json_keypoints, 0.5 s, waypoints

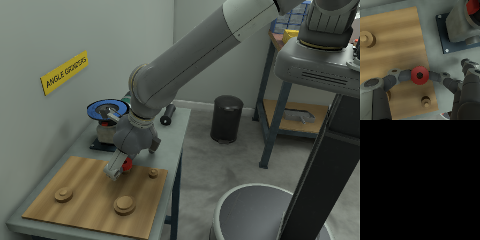R 428 560 29, 34 3 -94, 10 -100 0, 35, tips 0 -30 157, 30 105 171, 0 27 159, -30 105 171. Camera 53 947 512, 40 -74 -53, -87 -50 4
{"arm": {"points": [387.5, 556.0, 142.1, 425.8, 586.9, 29.3, 431.0, 532.6, 29.4], "thumb": [0.0, -30.5, 157.5], "index": [30.3, 105.4, 171.0], "middle": [0.0, 27.4, 159.2], "ring": [-30.3, 105.4, 171.1]}}

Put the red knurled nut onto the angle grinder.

{"arm": {"points": [372.7, 535.7, 211.6, 409.3, 563.1, 98.9, 416.8, 523.9, 98.9], "thumb": [0.0, -23.1, 154.4], "index": [30.3, 95.0, 175.9], "middle": [0.0, 14.9, 154.7], "ring": [-30.3, 97.4, 175.7]}}
